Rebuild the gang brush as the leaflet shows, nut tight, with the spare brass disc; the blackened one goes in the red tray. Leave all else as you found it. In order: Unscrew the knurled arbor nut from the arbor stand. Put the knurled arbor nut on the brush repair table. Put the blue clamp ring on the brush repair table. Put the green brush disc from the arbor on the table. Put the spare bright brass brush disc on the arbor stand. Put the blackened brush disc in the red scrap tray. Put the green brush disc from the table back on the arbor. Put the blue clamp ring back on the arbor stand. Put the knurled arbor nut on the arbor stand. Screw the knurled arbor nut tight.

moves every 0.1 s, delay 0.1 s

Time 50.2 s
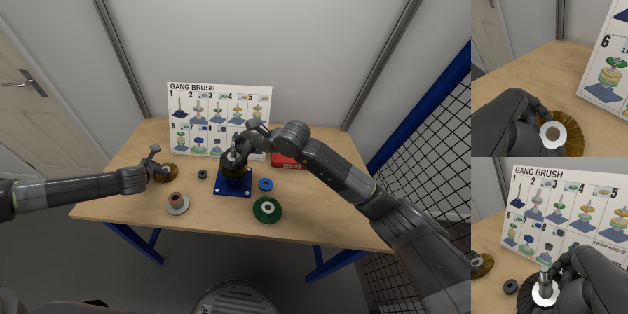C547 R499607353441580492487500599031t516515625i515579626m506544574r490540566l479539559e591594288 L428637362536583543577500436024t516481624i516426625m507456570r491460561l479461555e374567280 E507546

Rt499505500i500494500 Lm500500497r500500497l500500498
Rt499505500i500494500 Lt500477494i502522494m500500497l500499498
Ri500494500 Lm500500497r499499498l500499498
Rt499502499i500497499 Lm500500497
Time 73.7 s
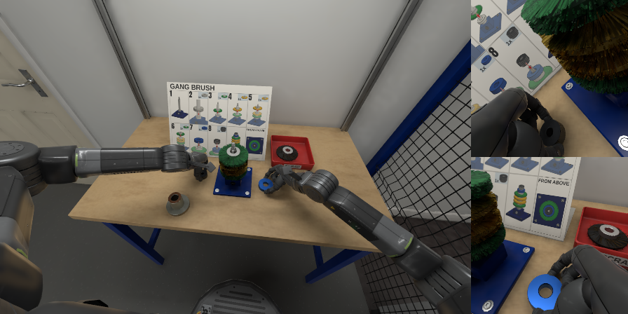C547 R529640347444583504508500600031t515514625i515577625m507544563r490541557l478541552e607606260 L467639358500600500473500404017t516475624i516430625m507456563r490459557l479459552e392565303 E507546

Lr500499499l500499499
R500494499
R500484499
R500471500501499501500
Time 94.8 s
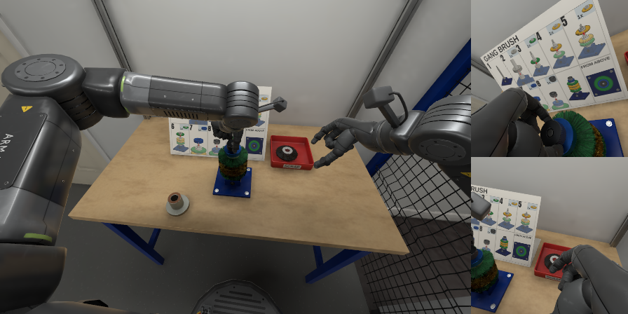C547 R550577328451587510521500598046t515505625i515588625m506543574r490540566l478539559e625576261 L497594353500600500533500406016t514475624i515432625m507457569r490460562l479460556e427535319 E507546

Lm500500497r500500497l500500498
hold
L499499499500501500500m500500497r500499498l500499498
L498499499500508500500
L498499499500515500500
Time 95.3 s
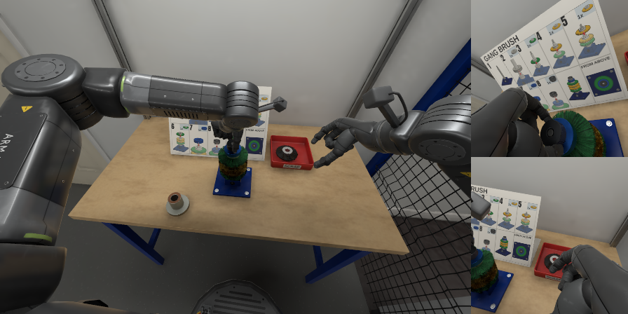C547 R550577328451587510521500598046t515505625i515588625m506543574r490540566l478539559e625576261 L497594353500600500533500405016t514475624i516432625m507457565r491460558l479460553e427535319 E507546

L498499499500518500500t505460482i507539481m500499499r499499498l500499499
L498499499500519500500
L499499499500520499500
L499498500500520499500t498461483m500499499r500498499e483501494
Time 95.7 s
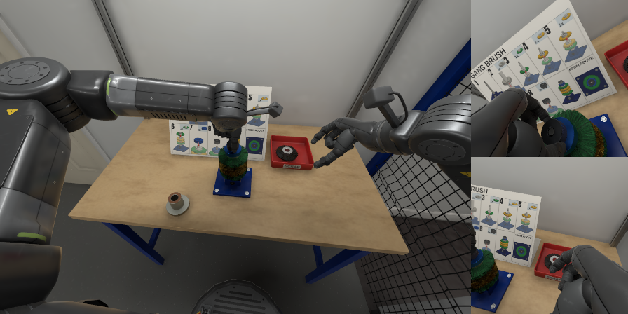C547 R550577328451587510521500598046t515505625i515588625m506543574r490540566l478539559e625576261 L497594353499600500509500400015t521474624i515432625m507456563r490459556l478459552e421536318 E507546

L499498500501519499500
L499498499501519500500t495462483
L499498499500519500500
L499499499500520499500
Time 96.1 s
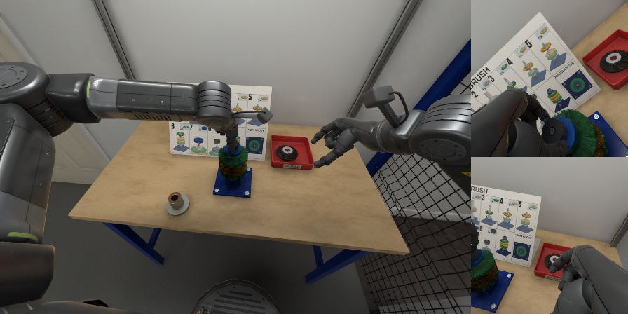C547 R550577328451587510521500598046t515505625i515588625m506543574r490540566l478539559e625576261 L496593353499600500482500402016t523474624i515432625m507455563r490457556l478458551e414537315 E507546

L499498499500520499500
L499498499500519500500t493462483e487501494
L499498499500514500500
L499498499500510499500t490463483i507540480
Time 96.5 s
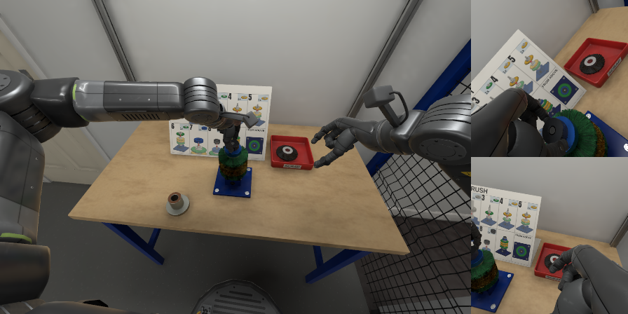C547 R550577328451587510521500598046t515505625i515588625m506543574r490540566l478539559e625576261 L496593353499600500455500410015t524473624i514431625m507455563r490457556l478458551e408538313 E507546

L499498499500508499500
L499498498500507500500
L499498498500507500500t488463483
L499498498500508500500
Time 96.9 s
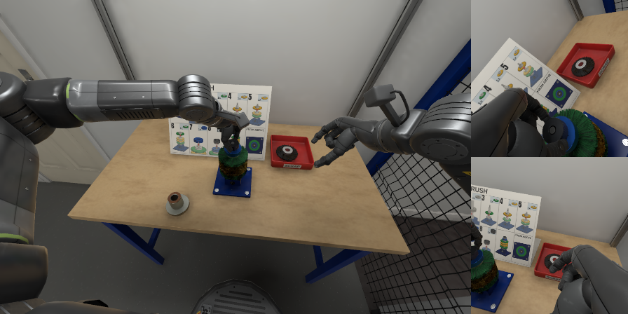C547 R550576328451587510521500598046t515505625i515588625m506543574r490540566l478539559e625576261 L496593353500600500446500416015t524473624i515431625m507455563r490457556l478458551e406539312 E507546

L499498498500508500500
L499498498500508499500t486463483
L499498498500508499500
L499498498500508500500
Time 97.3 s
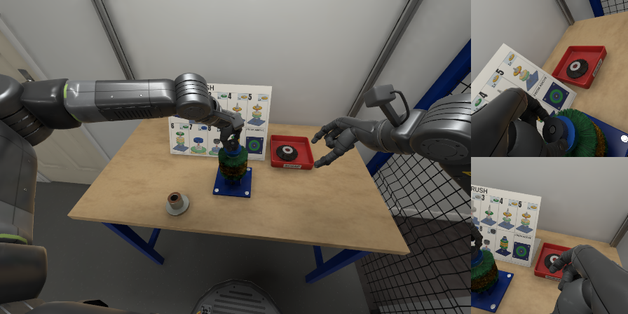C547 R550576327451587510521500598046t515505625i515588625m506543574r490540566l478539559e625576261 L496593353500600500439500421015t524473624i514431625m507455563r490457556l478458551e405539311 E507546

L499499499500500500500
hold
hold
Lt487464483i507542479
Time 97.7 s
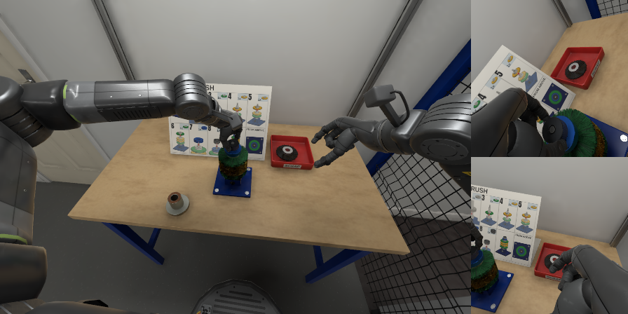C547 R550576328451587510521500598046t515505625i515588625m506543574r490540566l478539559e625576261 L496593353500600500438500422015t522473624i514430625m507455563r490457556l478458551e404540311 E507546

hold
Lt489465485i507540481
L499498499t495483495i504521494
Lt500501500i500500501
Li500499500
L499497498t498501500i500498500
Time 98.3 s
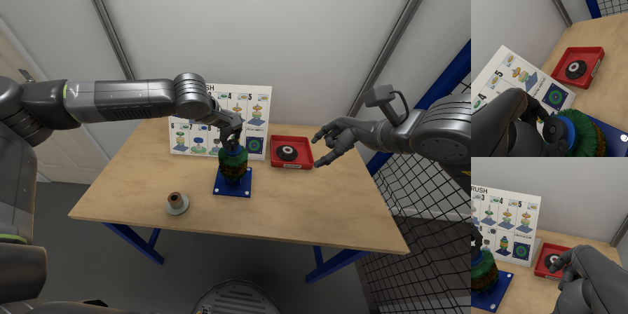C547 R550577328451587510521500598046t515505625i515588625m506543574r490540566l478539559e625576261 L496593353500600500438500422018t524475624i514429626m507455563r490457556l478458551e404540311 E507546

Lt498501499i500498499
L500497499t499503500i500498500
L499492499499499498500t497511500i501492500m500501505r500501502l500501503
L499483499498497496500t496515501i501487500m500501506r500502506
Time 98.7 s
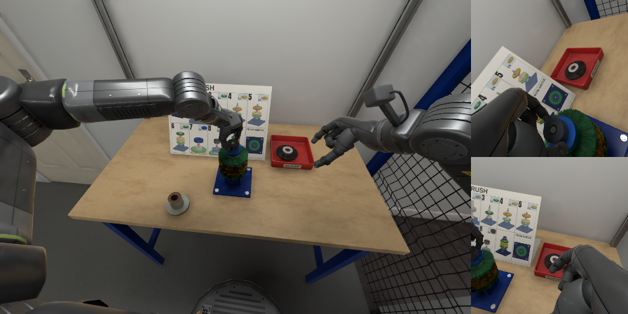C547 R550576328451587510521500598046t515505625i515588625m506543574r490540566l478539559e625576261 L496592353501600500437500422024t521479624i514424625m507455564r490457556l478459552e404539311 E507546

L497477499498495495500t495517501i501484500m500500506r500501504l501503504
L495477498497494495500t496511500i500490500m499500506r500503504l501502503
L488481496497494494500i500497500m499501505r500502504l501501503
L481487493497494493500m500501504
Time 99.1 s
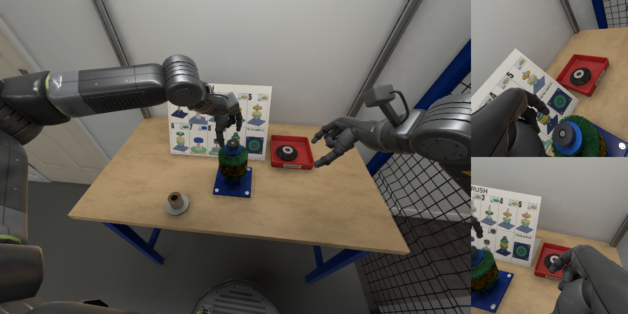C547 R550576328451587510521500598046t515505625i515588625m506543574r490540566l478539559e625576261 L495583352508600497443502418047t516495625i515410625m506456571r490460562l479461556e402538310 E507546

L471491489496493492500t499500500l500500502
L462493486495491491500r500500502e464505471
L455493484494490490500l500500502e459508463
L452492483494489489500r500499501e457512456
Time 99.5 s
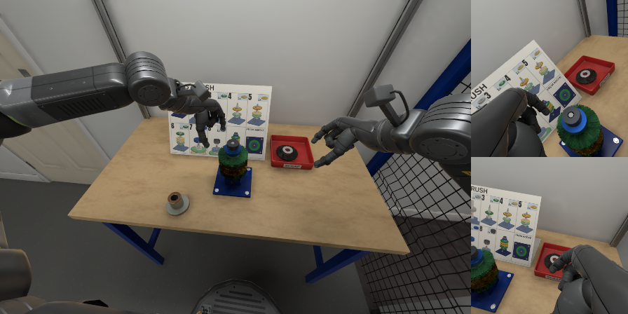C547 R550576328451587510521500598046t515505625i515588625m506543574r490540566l478539559e625576261 L482580348521598492453503412047t515496624i515410625m506457574r490461565l479461559e390539301 E507546

L454492483494490489500e463511455
L460493485495491490500
L469494489496493492500
L478496492497495495500
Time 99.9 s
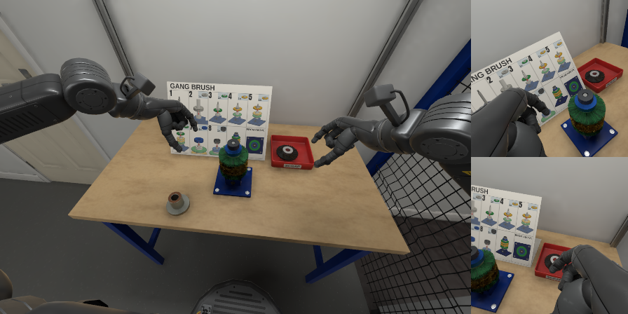C547 R550576328451587510521500598046t515505625i515588625m506543574r490540566l478539559e626576261 L463577341538592489468502405047t515496624i515410625m506457574r490460566l479461560e372545279 E507546

L488498495498497498500
L495499498
L499499500499500500500
hold
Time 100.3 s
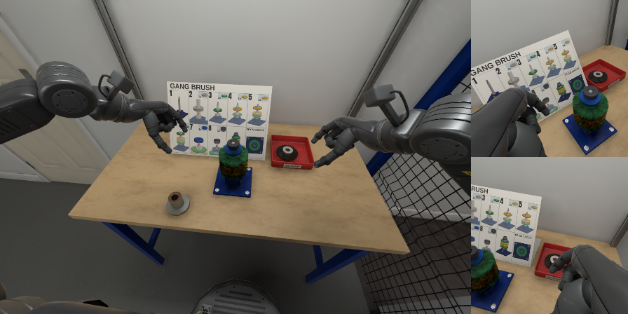C547 R550576328451587510521500598046t515505625i515588625m506543574r490540566l478539559e626576261 L460576340541591489471501404047t515496624i515410625m506457574r490460566l479461560e370546276 E507546

hold
hold
hold
hold
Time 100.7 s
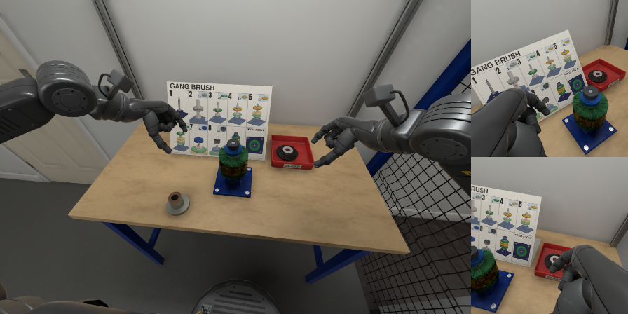C547 R550576328451587510521500598046t515505625i515588625m506543574r490540566l478539559e625576261 L460576340541591488471501404047t515496624i515410625m506457574r490460566l479461560e370546276 E507546

hold
hold
hold
hold
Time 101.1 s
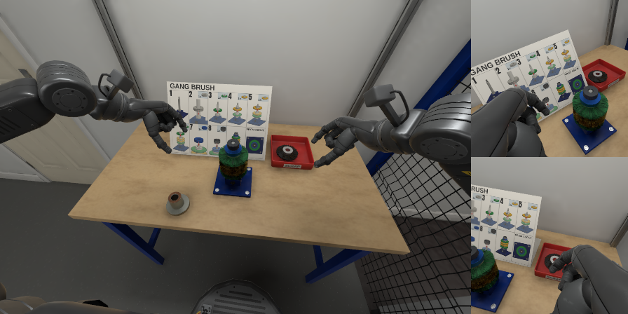C547 R550576328451587510521500598046t515505625i515588625m506543574r490540566l478539559e625576261 L460576340541591488471501404047t515496624i515410625m506457574r490460566l479461560e370546276 E507546

done
